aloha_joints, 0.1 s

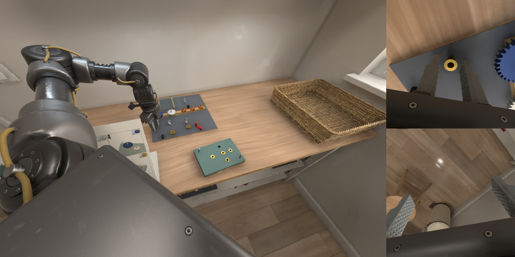R joints 140 49 -123 129 -77 29 -123, 402 -339 1071, -1 0 -100, 96 29 0, 110. L joints 111 71 -124 117 -74 -1 59, 396 477 868, 0 0 -100, 96 27 0, 29. Torso joints 698. Base. Head 33 49. Camera 115 43 1391, 55 36 -75, 55 -83 0
[1.934, 1.240, -2.172, 2.040, -1.291, -0.013, 1.033, 0.26, 2.452, 0.861, -2.140, 2.247, -1.343, 0.513, -2.149, 1.00, 0.698, 0.000, 0.000, 0.000, 0.583, 0.853]

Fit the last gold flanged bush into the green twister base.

[1.934, 1.240, -2.172, 2.039, -1.291, -0.013, 1.033, 0.10, 2.452, 0.860, -2.140, 2.247, -1.343, 0.513, -2.149, 1.00, 0.698, 0.000, 0.000, 0.000, 0.583, 0.853]
